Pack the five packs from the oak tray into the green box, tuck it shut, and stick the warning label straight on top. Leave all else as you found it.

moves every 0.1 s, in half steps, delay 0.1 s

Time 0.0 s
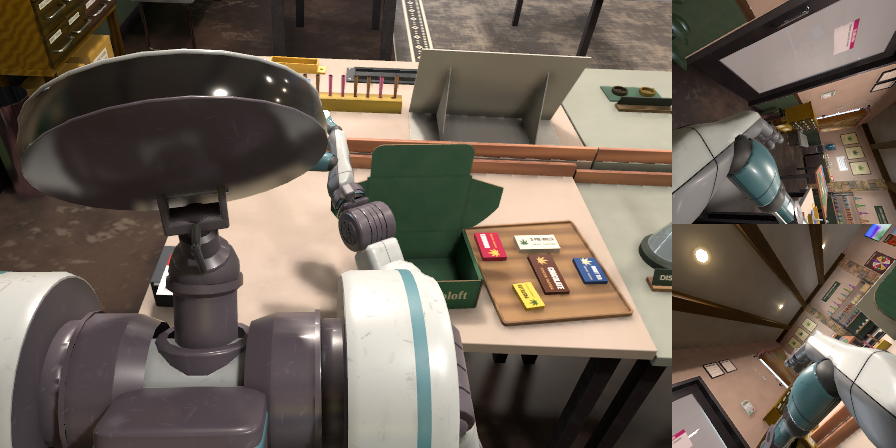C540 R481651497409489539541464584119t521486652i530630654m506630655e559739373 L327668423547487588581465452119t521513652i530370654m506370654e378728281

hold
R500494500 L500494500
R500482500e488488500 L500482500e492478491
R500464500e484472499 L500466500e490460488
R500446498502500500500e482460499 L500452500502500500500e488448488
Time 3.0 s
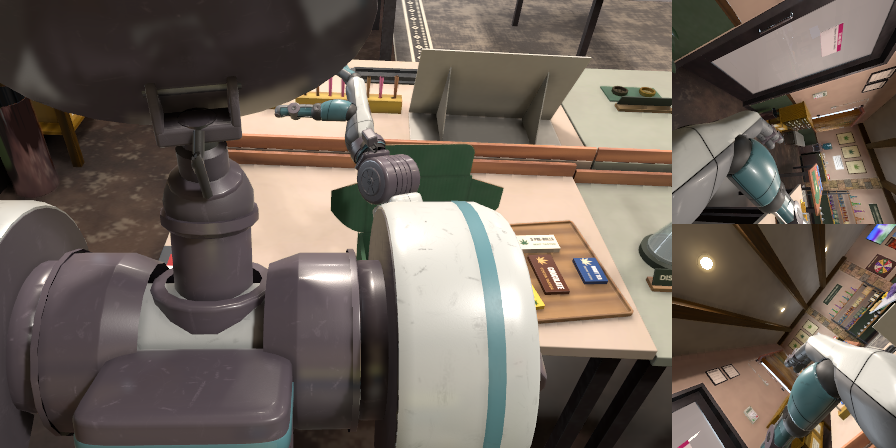C540 R492622494409489540541464584119t521486652i530630654m506630655e563710365 L337640421547487587580465451119t521513652i530370654m506370654e385698275

B489469497
B488466497
B487464497
B487462497
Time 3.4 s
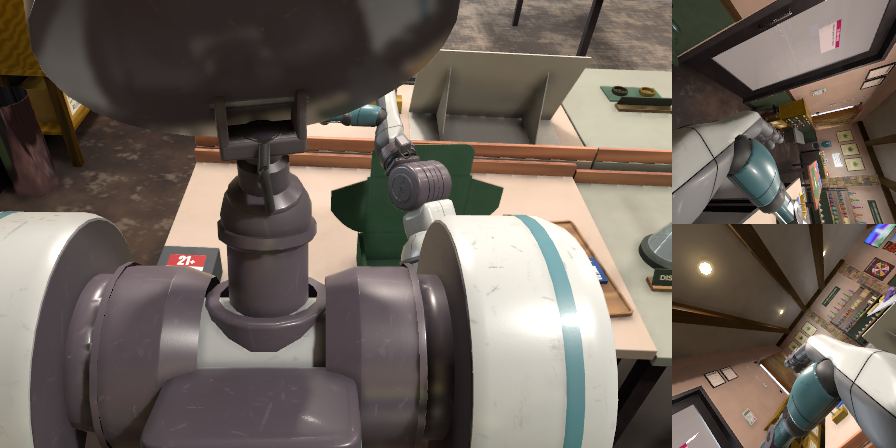C540 R506622490409489540542463583119t521486652i530630654m506630655e577710360 L351639418548487587580465451119t521513652i530370654m506370654e398698272

B486461497
B486460497
B485459496
B485458496
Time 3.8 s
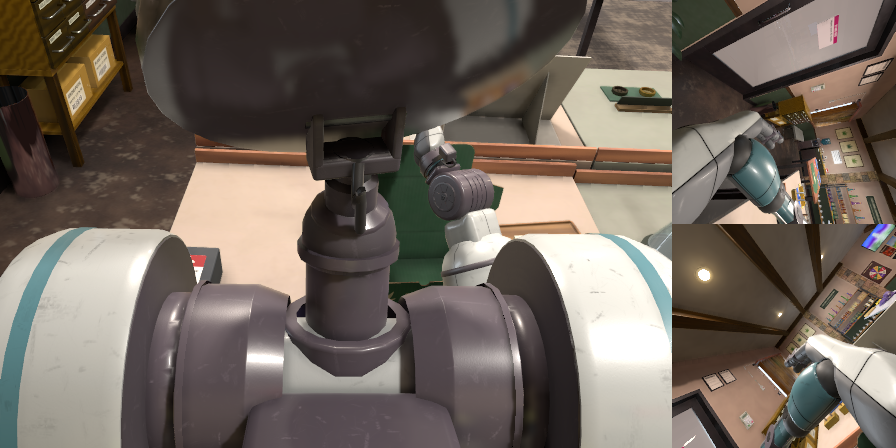C540 R524622484410489541542463583119t521486652i530630654m506630655e594710354 L368639414549487586579466450119t521513652i530370654m506370654e414698267

B485458496
B485458497
B485458496
B486459496
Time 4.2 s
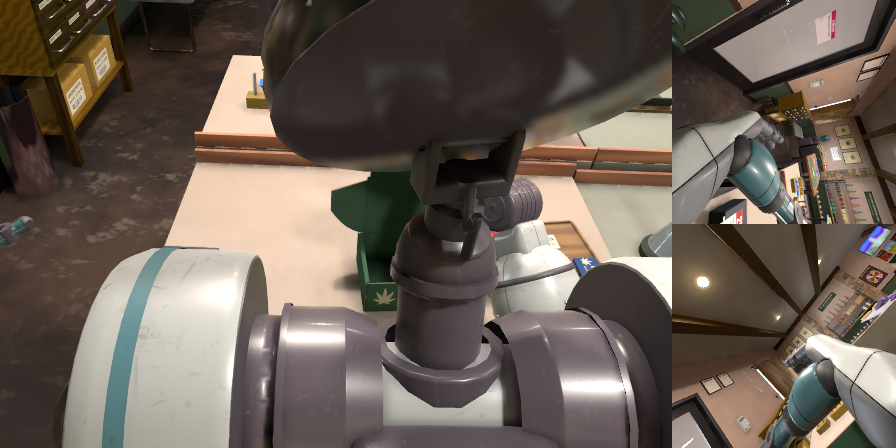C540 R543622478410489542543463582119t521486652i530630654m506630655e611710347 L387639410549487586579466449119t521513652i530370654m506370654e430698262

B486461496
B487463497
B487464497
B488466497
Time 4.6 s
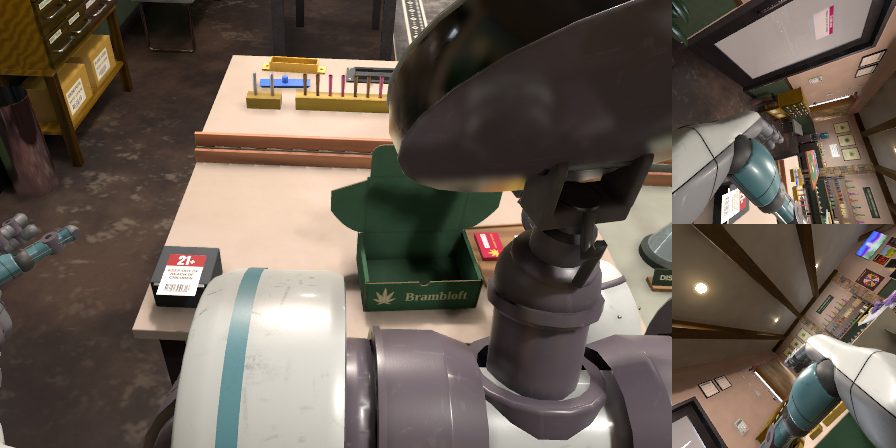C540 R561622473410489543544463582119t521486652i530630654m506630655e627710341 L403639406550487585578466448119t521513652i530370654m506370654e445698258

B489469498
B490472498
B491475498
B492479498
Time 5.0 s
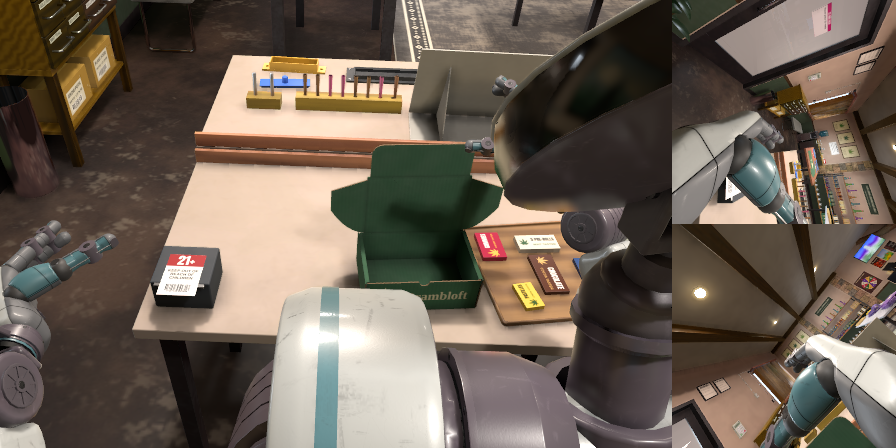C540 R574622468411489544545463582119t521486652i530630654m506630655e639710336 L417639402551487585578466448119t521513652i530370654m506370654e457698254

B494482498
B495485499
B496489499
B498493499
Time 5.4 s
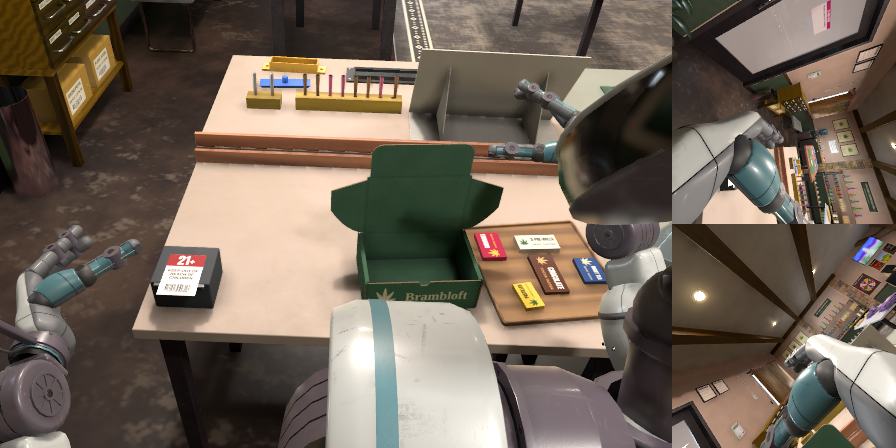C540 R582622465411489544545463582119t521486652i530630654m506630655e646710334 L424639400551487585578466448119t521513652i530370654m506370654e463698252

hold
hold
hold
hold
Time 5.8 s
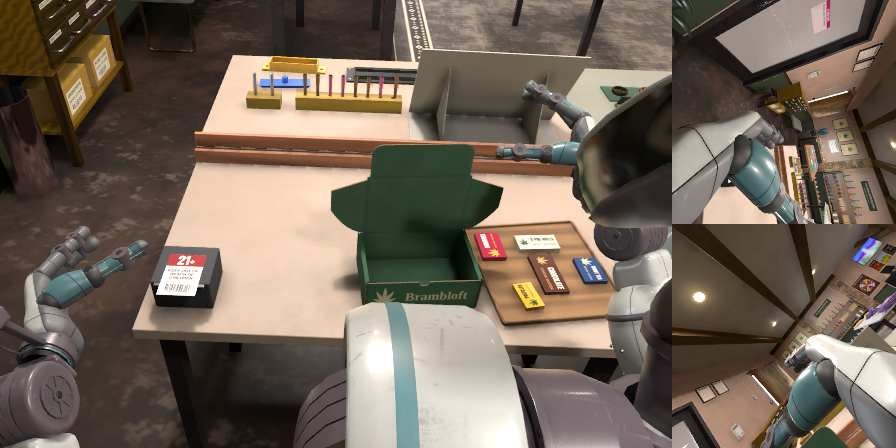C540 R583622465411489544545463581119t521486652i530630654m506630655e646710334 L425639400551487585578466447119t521513652i530370654m506370654e463698252

hold
hold
hold
hold
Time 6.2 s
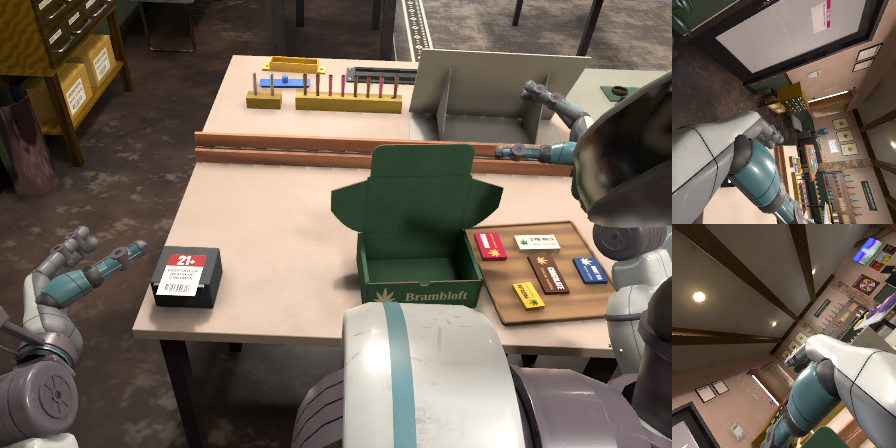C540 R583622465411489544545463581119t521486652i530630654m506630655e646710334 L425639400551487585578466447119t521513652i530370654m506370654e463698252

R504506499499498494500t500501500i500499500m500499500 L497506509501504506500t500499500i500501500m500501500
R512512500498494486500t500504501i500496501m500495500 L495510517502508512500t500496501i500504501m500505500
R522522500496490476500t500508501i500493501m500492500 L491516530504516522500t500492501i500507501m500508500
R529530501494488468500t500510501i500490501m500490500 L491522540503520528500t500490501i500510501m500510500
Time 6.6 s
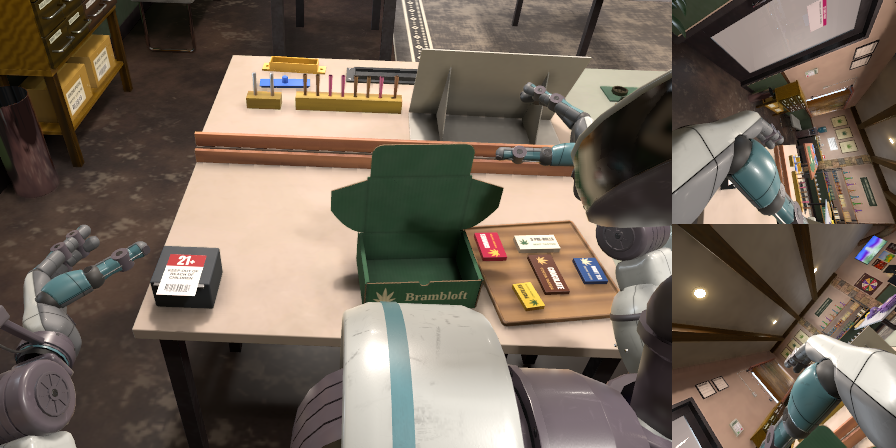C540 R584624465409494542541462583117t521489653i530627654m506627654e658706335 L425641402555489583577470444117t522511653i530373654m506373654e459697253

R533536500491488463500t500511500i500489500m500489500 L490526546504522532500t500489500i500511500m500511500
R533534500491486463500t500510500i500490500m500489500 L488526547506522533500t500490500i500510500m500511500
R531536501493486463500t500510500i500490500m500489500 L488526545506524533500t500490500i500510500m500511500
R531536501495484462500t500511500i500490500m500489500 L488526545504524534500t500489500i500510500m500511500
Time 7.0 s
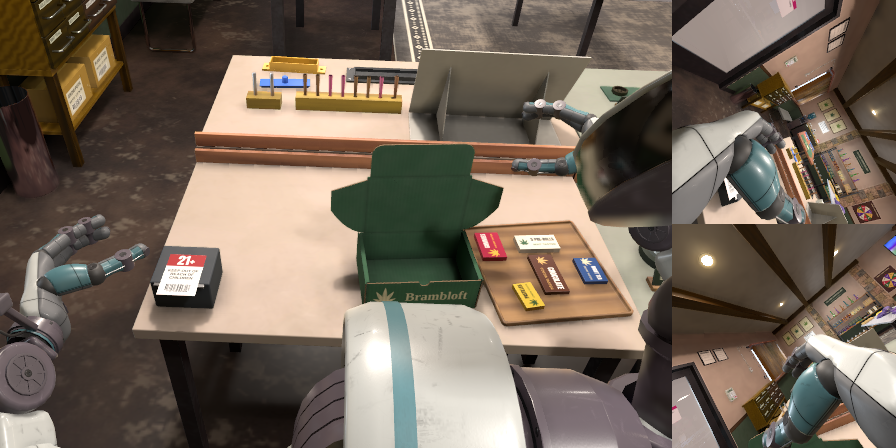C540 R590631464408518534524458588090t522503653i530613655m506613654e686689337 L423646411569500572572489431090t522497653i530387655m506387654e448693260

R531538501498484464500t500511500i500490500m500489500 L490526546504522534500t500489500i500510500m500511500
R533538502500484464500t500509500i500497500m500498500 L490524546504522534500t500489500i500510500m500511500
R531540505500482464500t500499500m500499500 L490524546504522532500t500490500i500511500m500511500
R530540507502480465500t500499500i500499500m500498500 L490524546504522532500t500490500i500511500m500511500
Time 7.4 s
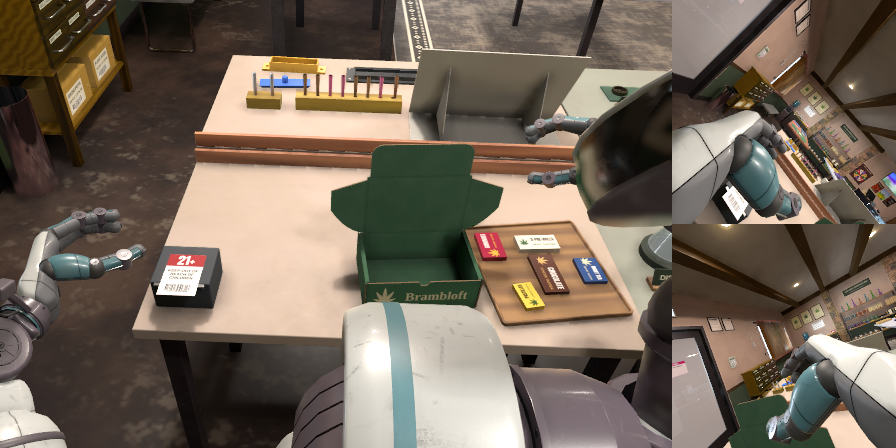C540 R596640464412542524503455589069t522515653i530603655m506604654e706668340 L422652420578515561560507420063t522484653i530400655m506401655e440692273

R528542507504480465500t500504500i500497500m500498500 L490526546504522534500t500491500i500511500m500511500
R526544508506480466500t501520498i500488499m500494499 L492524546504524534500t500491500i500506500m500506500
R525540506508480466500t500502500i500499500m500499500 L492524546504524534500t500491500i500506500m500505500
R523544506509478468500i500501500 L492524546504522534500t500499499i500504499m500502499
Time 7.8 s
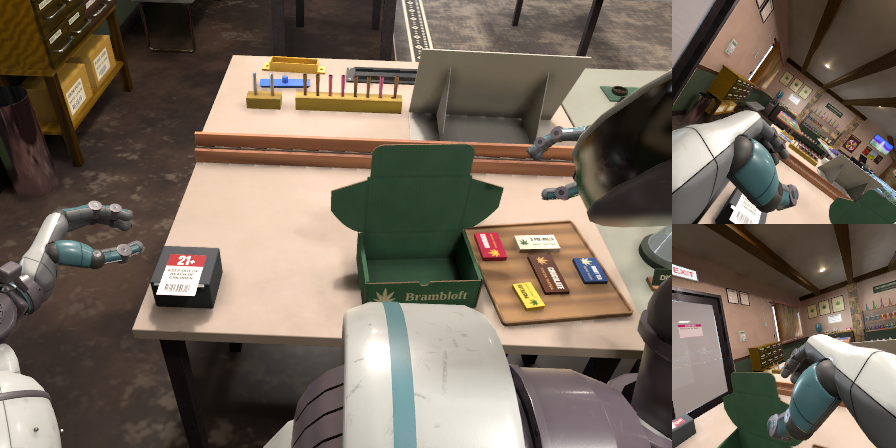C540 R602649465422561514480454587054t522524653i530597655m506600654e710660343 L420658428582532548543522412041t522473653i530412655m506412655e432688286

R522544508511476470500 L492524546504522534500t501488497i500513497m500507498
R522546508511476472500 L494524546504522534500t500499500i500502500m500502500
R520544511514476473500 L494524546504522532500t500497500i500501500
R520544511514476473500 L494524546504522532500t501486497i500507498m500504499
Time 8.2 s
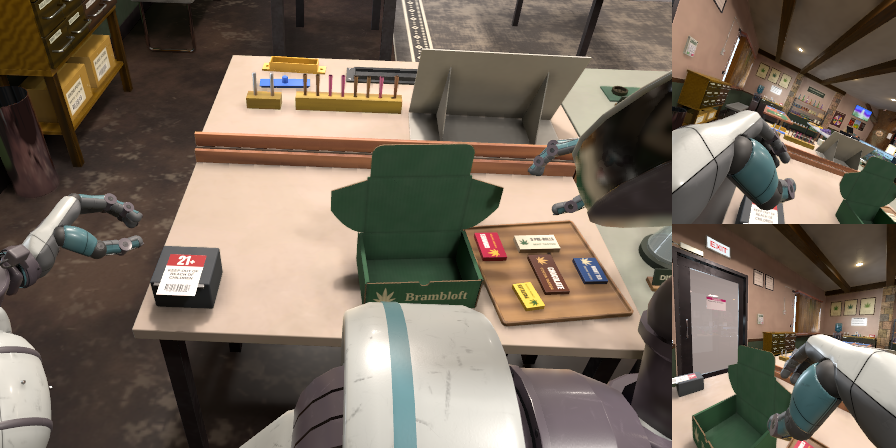C540 R607659466434575508457454578064t521516653i530600655m506601654e708660347 L419664437579549536522532408028t522466652i530419654m506417654e425683298

R520546509514474473500 L494524546506522533500t500502500i500498500m500499500
R520544509516474475500 L494524548506522533500t499504501
R518546509516474475500 L496526545504522534500i500493502m500497501
R518546511516474475500 L496524545504522534500
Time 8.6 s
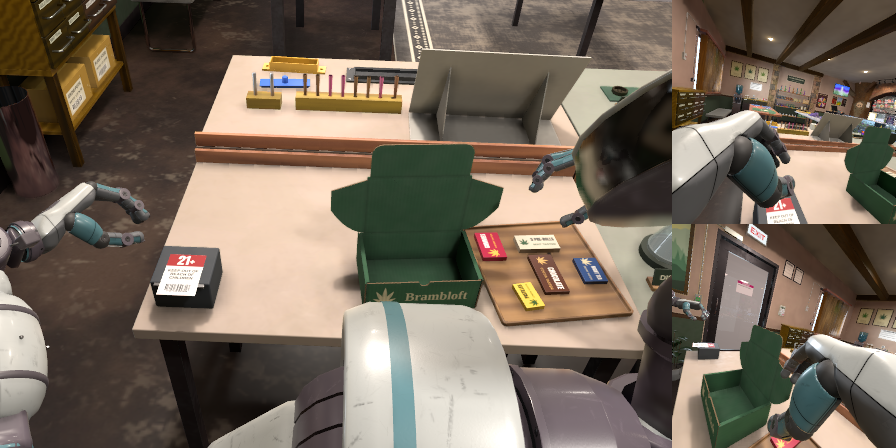C540 R611669468447585506437456563064t521516653i530600655m506601655e705660351 L417670446571565526499538408029t522466652i530418654m506416654e420676312

R518546511516474475500 L496524545504522534500
R518546509516474475500 L496524545504524534500
R518548509516474475500 L496524545504524534500
R520546509516474475500 L497524543506522532500
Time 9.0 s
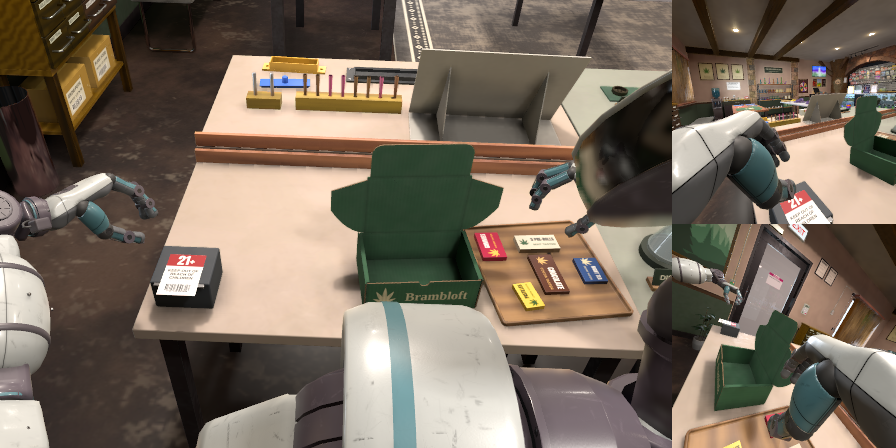C540 R615679470461592508419462545064t521516653i530600655m506601655e702660356 L415675455558580517475538411031t521468653i530416655m506416654e416668325

R520548509514474475500e492490522 L498520535505516526500
R517546507514474475500 L500514524503512520500
R517544507516474475500 L500506512
R517546505516472475500 L501502504501502504500
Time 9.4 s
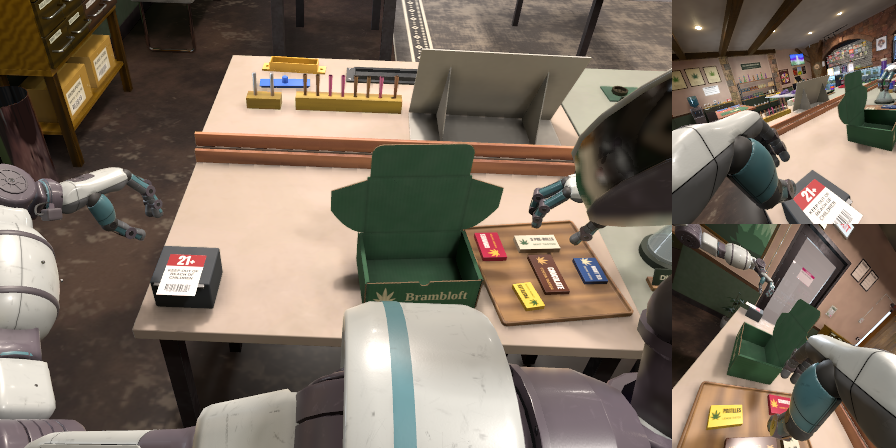C540 R619688472475596512407473526064t521516653i530600655m506601655e700659360 L415679461545588514459534416031t521468653i530416655m506416654e416665332

R519546507516474475500
R517548507516474475500
R517550507516474477500
R516546507514474477500 L500500500
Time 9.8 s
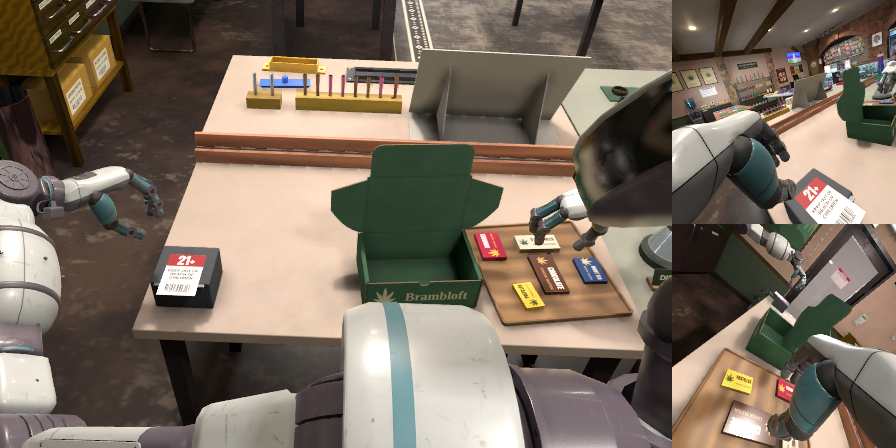C540 R624698474489597521401488505064t521516653i530600655m506601655e698659363 L415679461545588514459534416031t521468653i530416655m506416654e416665332

R513534506511480482500
R509522505508488486500
R506512501505494493500
hold
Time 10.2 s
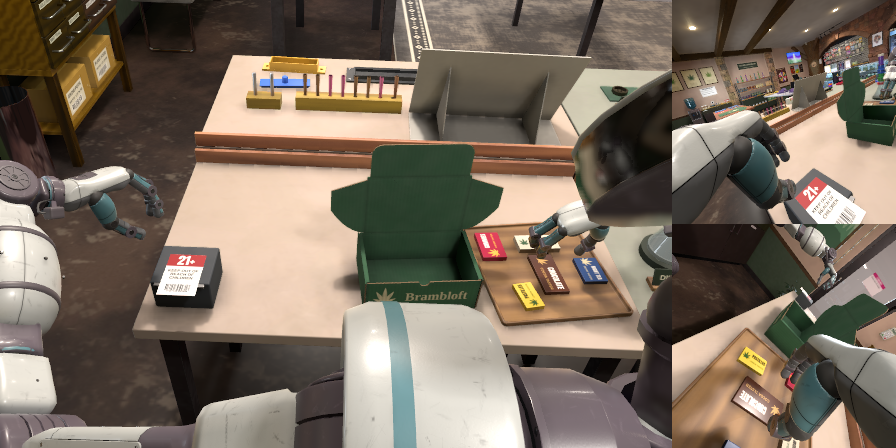C540 R626705475497596527400499492064t521516653i530600655m506601655e697659364 L415679461545588514459534416031t521468653i530416655m506416654e416665332

R502502500
R500500500500500498500
hold
hold
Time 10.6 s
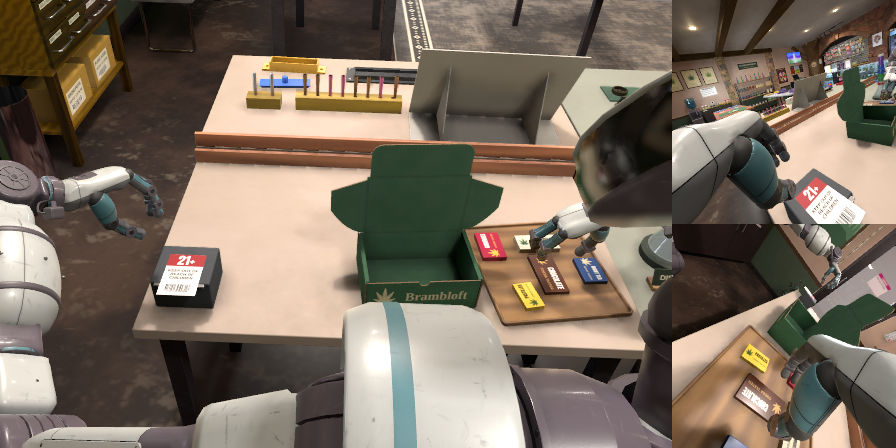C540 R627705475498596527400500492064t521516653i530600655m506601655e697659364 L415679461545588514459534416031t521468653i530416655m506416654e416665332

R500502500
hold
hold
hold
hold
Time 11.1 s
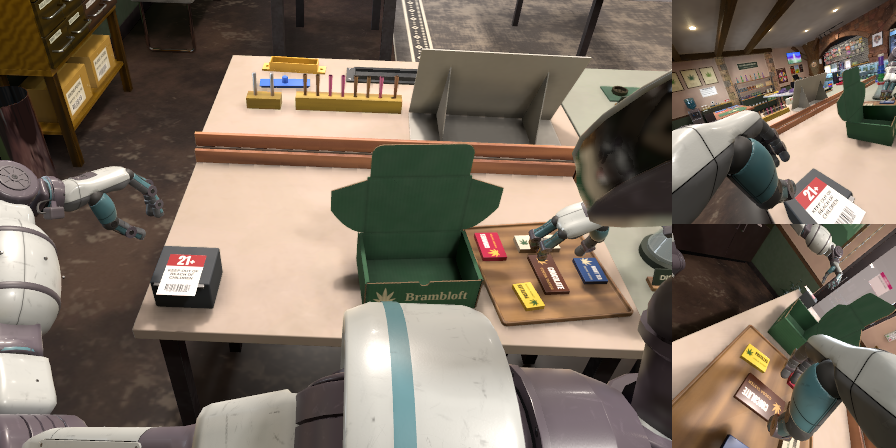C540 R627705475498596527400500492064t521516653i530600655m506601655e697659364 L415679461545588514459534416031t521468653i530416655m506416654e416665332

R498508502496500501500
R497516505490500500500
R493530507480500500500
R492540512473500497500
R490548512469500495500
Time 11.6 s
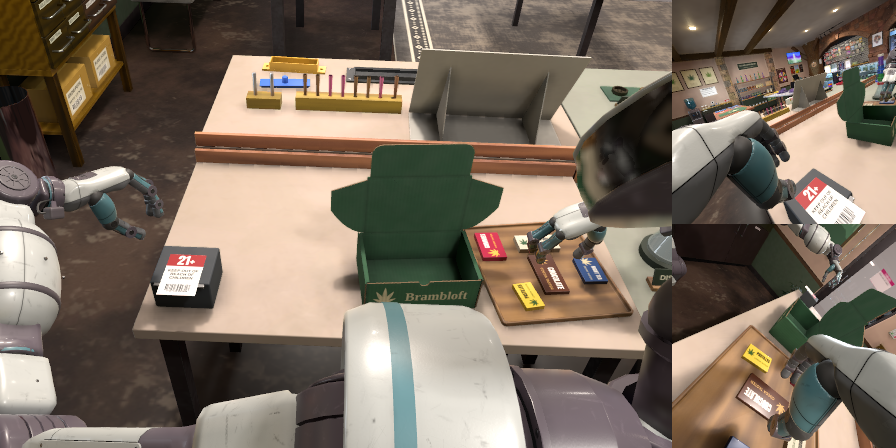C540 R626709476498598518400499491064t521516653i530600655m506601655e691659370 L415679461545588514459534416031t521468653i530416655m506416654e416665332

R490546512469500497500e449494554
R493542507479500498500
R498534502
R500528498498500498500
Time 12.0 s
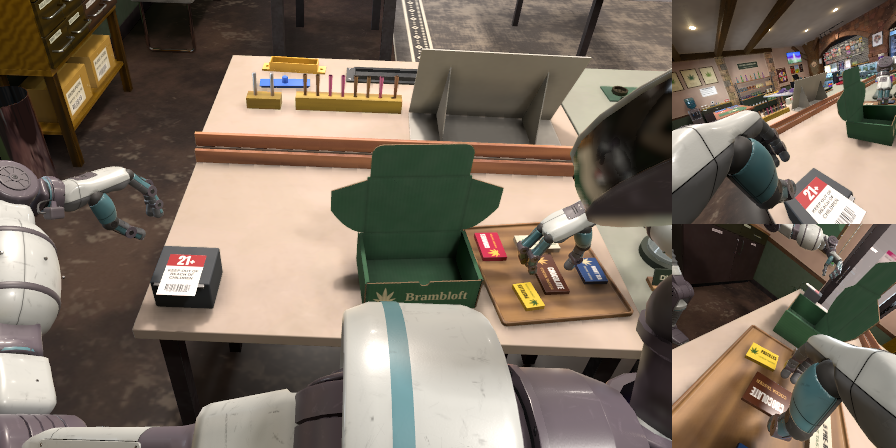C540 R624719477500600500400500491064t521516653i530600655m506601655e684659378 L414680461545588514459534416031t521468653i530416655m506416654e416665332

R500520498
R500512500
Ri500501500
hold
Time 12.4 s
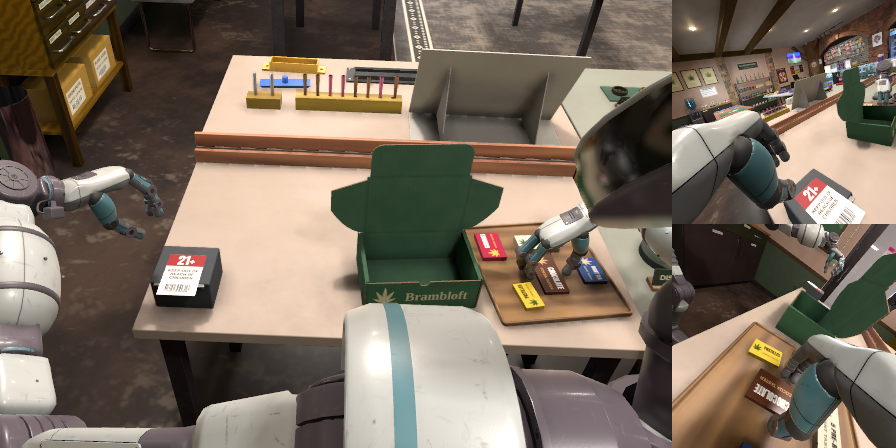C540 R624721477499600500400499491064t521516653i530600655m506601654e683660378 L415679461545588514459534416031t521468653i530416655m506416654e416665332

hold
Rt500499500
Rt500504500i500497500m500497500
R500506500t500505500i500495500m500495500
hold
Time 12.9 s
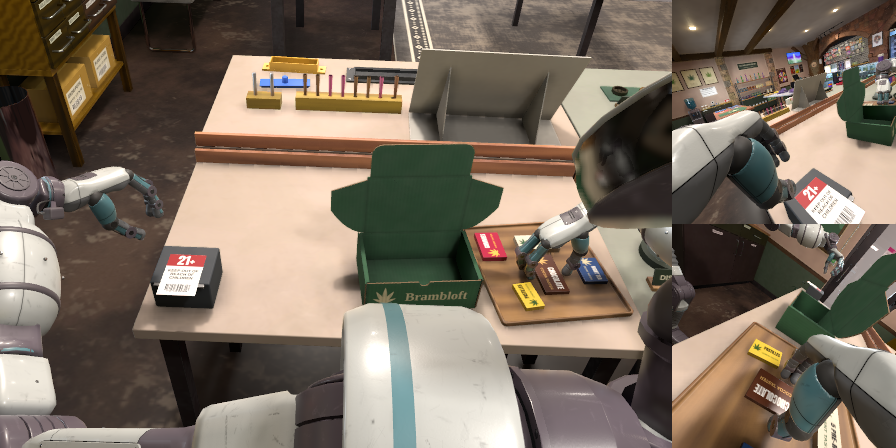C540 R624721477499600500400499491062t521517653i530599655m506599654e683660378 L414679461545588514459534416031t521468653i530416655m506416654e416665332

Rt500505500i500495500m500495500
Rt500504500i500495500m500495500
Rt500504500m500495500
Rt500504500i500495500m500495500
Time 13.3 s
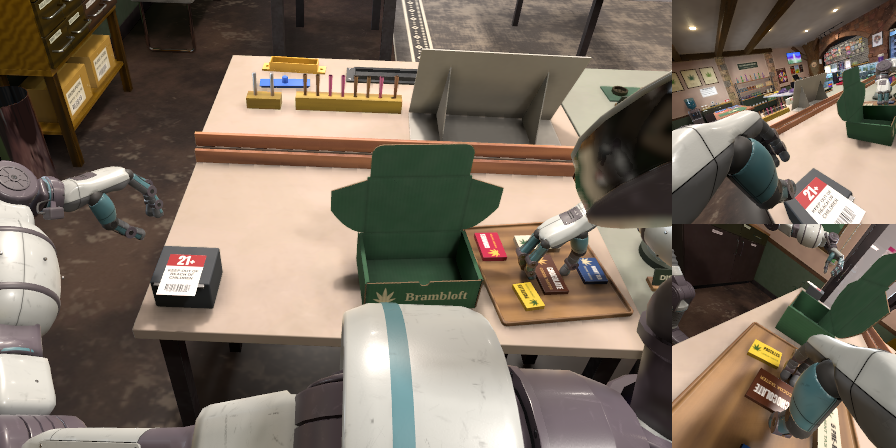C540 R624721477500600500400499491054t522520653i530597655m506593654e683660378 L414679461545588514459534416031t521468653i530416655m506416654e416665332

R502506502t500499500i500495500m500501500
Ri500495500m500501500
Ri500495500
Ri500494500
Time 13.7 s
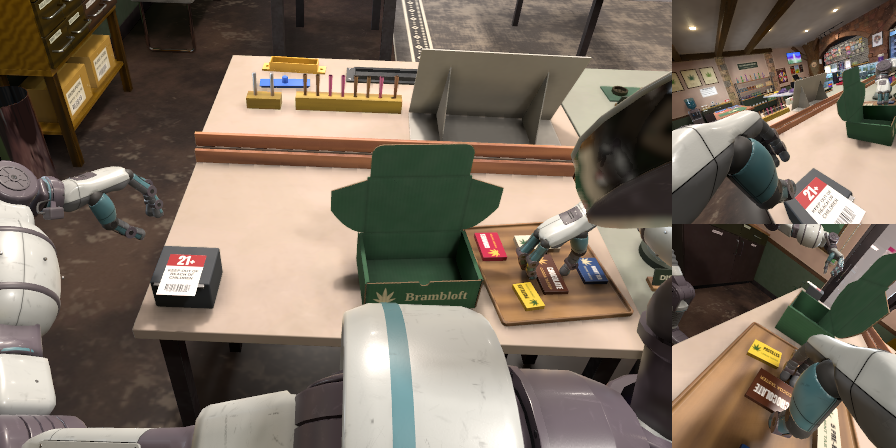C540 R624721477499600500400499491054t522519653i530594655m506593655e682660378 L414679461545588514459534416031t521468653i530416655m506416654e416665332

hold
Ri500494500
R504506499i500493500
Rt500501500
Rt500502500i500497499
Rt500506500i500495499m500498500
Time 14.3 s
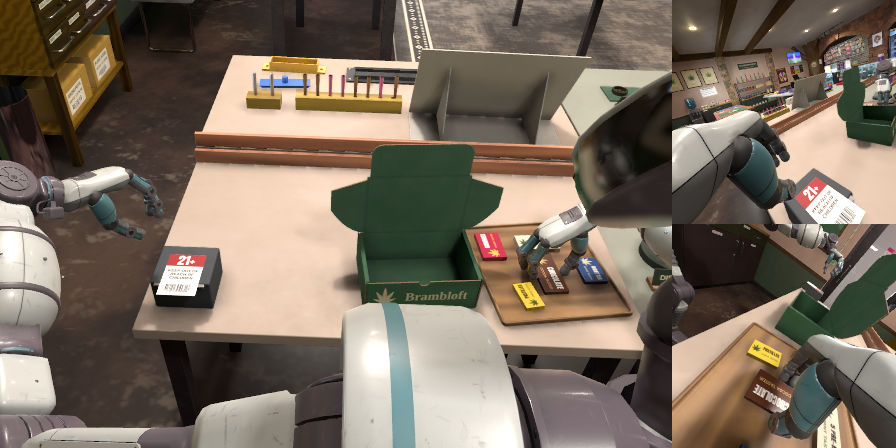C540 R624721477499600500400499491053t521519653i530591655m506593655e682660378 L414679461545588514459534416031t521468653i530416655m506416654e416665332

Rt500510499i500493498m500497499
Rt501512498i500491498m500496499
Rm500497499
Rt501511499i500491499m500497500
R502502500
R502496500
R502484500
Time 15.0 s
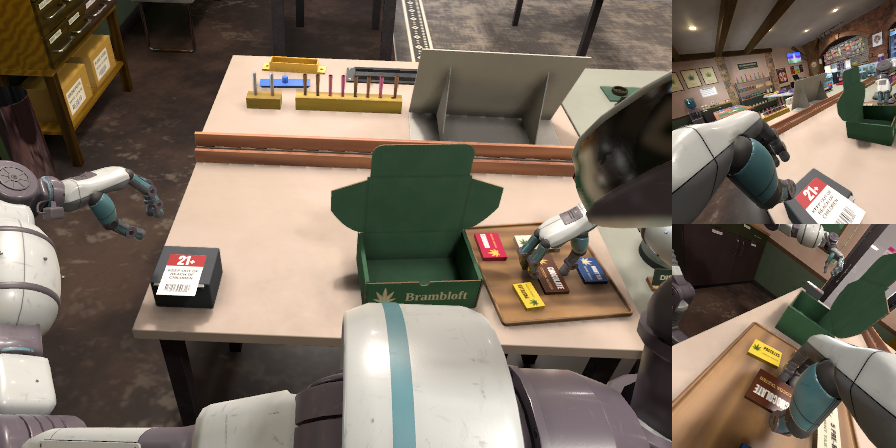C540 R624721477500600500400500491049t521521653i530590655m506591655e683660378 L415679461545588514459534416031t521468653i530416655m506416654e416665332

R500466500 L500500500
R491446497502500500500
R476430492506500501500
R452424482513500502500
